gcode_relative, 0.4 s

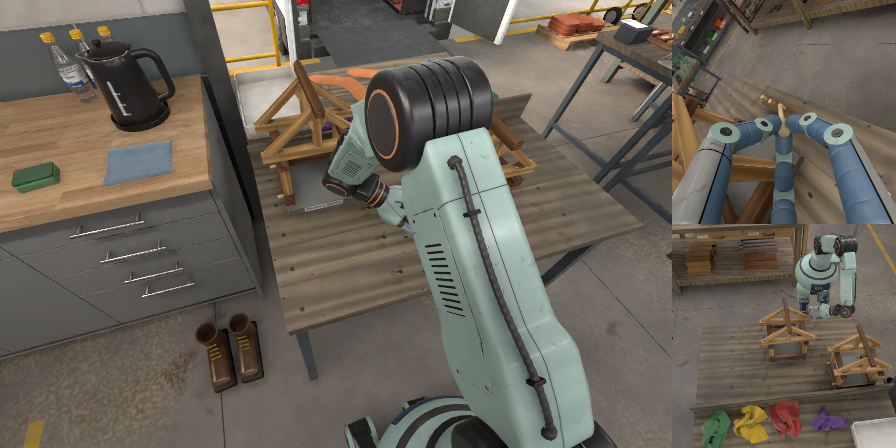R 390 -161 946, -45 -76 -46, -7 55 -83, 6, tips 0 -11 146, 9 5 146, -9 5 146. Base. Head -17 53. Camera 43 188 1526, 58 -18 -80, -30 -96 0

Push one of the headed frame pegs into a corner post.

G91 G1 X53.0 Y23.4 Z-57.2 A-18.3 B-6.5 C19.0 S2.3
